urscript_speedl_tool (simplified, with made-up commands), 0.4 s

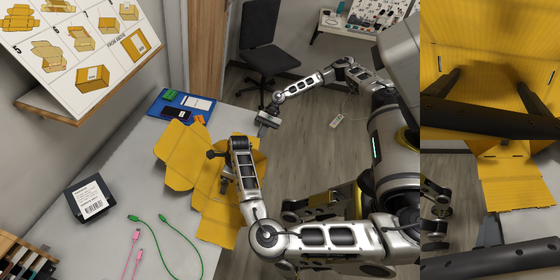R 266 785 699, -38 65 -66, -92 -24 30, 0. L 106 755 461, -4 100 2, 40 0 92, 110. Base. Camera 770, 3 75 66, 100 -5 0

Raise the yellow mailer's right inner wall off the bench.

right: speedl(in_tool([0.122, 0.030, -0.019, 0.06, -0.08, 0.07]), a=5)
right: rq_move(255)
left: speedl(in_tool([0.000, 0.000, 0.000, 0.00, 0.00, 0.00]), a=5)
left: rq_move(0)
set_base([0.000, 0.000, 0.000])
